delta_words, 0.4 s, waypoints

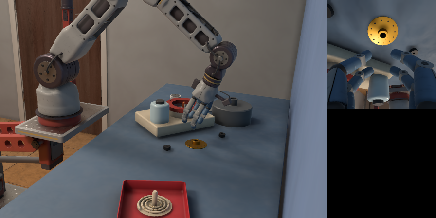R 120 463 1185, -30 94 17, -49 0 -87, 33, tips 18 -24 147, 18 25 147, -18 24 146, -18 -24 146. Camera 551, 1 34 94, 100 -4 0

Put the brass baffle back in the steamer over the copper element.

R right 1 down 63 near 6 tipaway 0 close 1i500500500m500500500r500500500
